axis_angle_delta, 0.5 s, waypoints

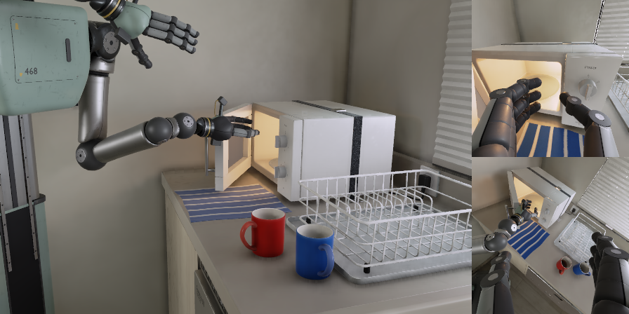R 468 50 463, 31 76 -57, 93 -11 35, 126, tips 0 -75 145, 23 74 147, 0 74 147, -23 74 147. L 485 453 221, 52 84 -14, 84 -53 -10, 29, tips 0 24 145, 23 -23 147, 0 -23 147, -23 -23 147. Camera 1093 -802 466, -45 86 -23, 88 47 1

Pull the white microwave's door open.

right position: 0.0 0.1 0.0; rotation: -0.80 -0.47 -0.38 0.1
left position: -7.7 -2.1 -5.4; rotation: -0.71 0.48 -0.52 12.3; gripper: 2.9; thumb: 0.0 0.0 0.0; index: 0.0 -0.1 0.0; middle: 0.0 -0.1 0.0; ring: 0.0 -0.1 0.0
